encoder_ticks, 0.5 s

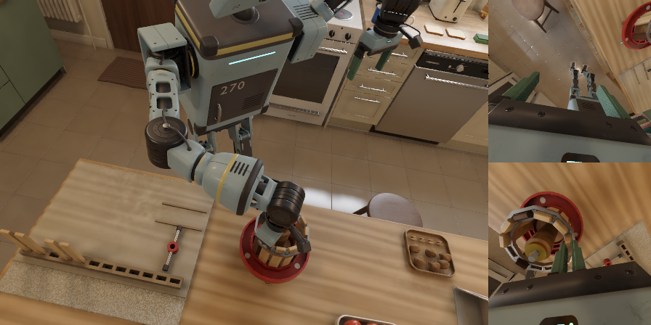R joints 105 25 -95 63 -86 88 18, 594 -198 235, 0 0 -100, 35 -94 0, 9. L joints -2 142 39 108 142 -87 42, 352 251 495, 0 0 -100, 0 -100 0, 110. Torso joints 500. Base. Camera 799 -477 986, -49 36 -79, 50 86 9
3244,2330,968,2766,1073,3051,2252,9,2025,3666,2493,3275,3664,1061,2521,110,500,0,0,2048

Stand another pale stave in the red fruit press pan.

3220,2330,962,2765,1061,3026,2251,0,2023,3666,2493,3274,3664,1061,2521,110,500,0,0,2048
